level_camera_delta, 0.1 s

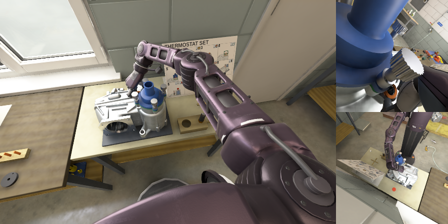R -145 489 423, 0 100 0, -73 0 -68, 23, tips 14 14 91, 14 63 91, 6 37 61, -8 34 54, -18 33 49. Base. Head -20 57. Camera 1353, 0 84 55, 100 0 0

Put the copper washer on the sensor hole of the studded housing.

R499489499500500500501t501500500i500501501m500500501r500500501l500500501 B500500500
